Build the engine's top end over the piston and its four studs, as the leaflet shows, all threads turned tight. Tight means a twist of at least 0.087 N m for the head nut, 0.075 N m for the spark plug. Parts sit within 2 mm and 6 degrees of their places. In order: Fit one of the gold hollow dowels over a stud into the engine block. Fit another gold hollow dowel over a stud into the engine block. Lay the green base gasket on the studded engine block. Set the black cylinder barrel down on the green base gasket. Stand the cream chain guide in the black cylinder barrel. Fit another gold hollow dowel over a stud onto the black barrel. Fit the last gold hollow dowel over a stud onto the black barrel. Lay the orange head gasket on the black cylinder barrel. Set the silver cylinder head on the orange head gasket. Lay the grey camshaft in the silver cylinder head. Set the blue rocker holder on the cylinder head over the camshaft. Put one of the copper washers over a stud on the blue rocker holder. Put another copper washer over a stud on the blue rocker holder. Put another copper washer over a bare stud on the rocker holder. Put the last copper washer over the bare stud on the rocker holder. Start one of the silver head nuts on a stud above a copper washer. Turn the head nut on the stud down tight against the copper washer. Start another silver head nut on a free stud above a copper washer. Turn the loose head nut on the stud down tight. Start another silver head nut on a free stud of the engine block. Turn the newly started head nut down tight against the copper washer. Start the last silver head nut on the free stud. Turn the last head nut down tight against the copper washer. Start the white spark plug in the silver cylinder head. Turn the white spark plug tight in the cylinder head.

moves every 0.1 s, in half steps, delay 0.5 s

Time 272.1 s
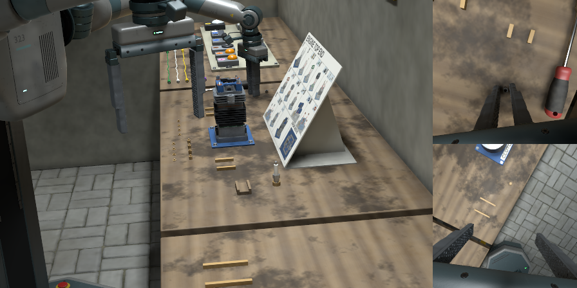C521 R472598535500600501409500458128e392550556 L521680835500600500454500589016e440589846

L497446486500488500500
L491416462500478500500
L487400437500468500500
L483394409500462500500
L482398392500460500500
L480408379499458501500
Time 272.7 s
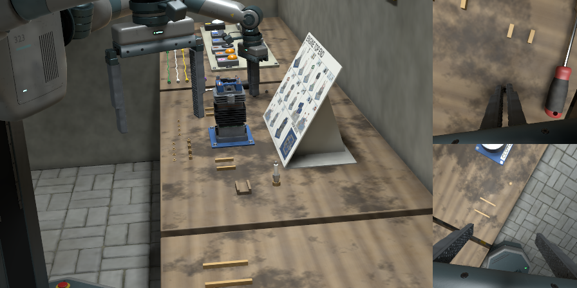C521 R472598535500600501409500458128e392550556 L521679834500600500453500588009e440589846

L480414374499458501500
L480422368499458501500
L480426365499458501500
L478432361499458501500
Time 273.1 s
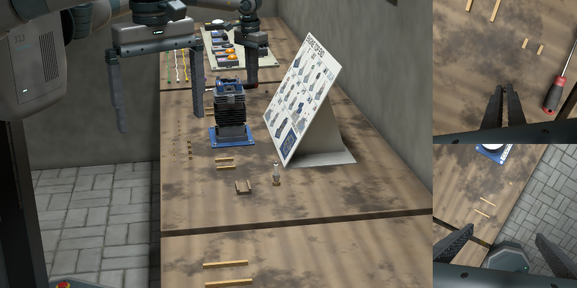C521 R472598535500600501409500458128e392550556 L520664826501600500440500580009e437588847

L478436361499458501500
Re506504503 L476440360499458501500e578498450
L475444358499456501500e582496442
L476448357500456500500e586490432
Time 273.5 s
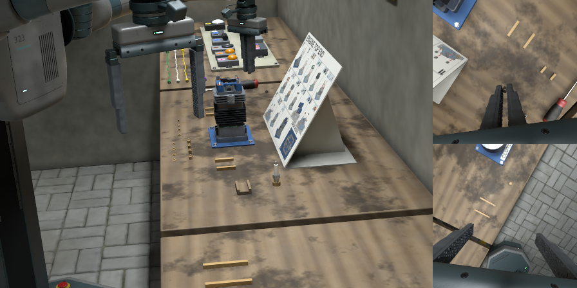C521 R472598535500600501409500458128e392550557 L517650805501600500422500563009e441587845

L476454357500458500500
L479464362500460500500
L479472375499464501500
L484486396499470501500
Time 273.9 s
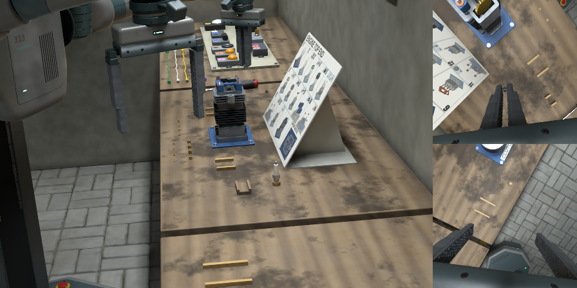C521 R472598535500600501409500458128e392550557 L514640785500600500411500545009e452588839

L486498420499478501500
L489508450499484501500
L493512472
L495508487499494499500
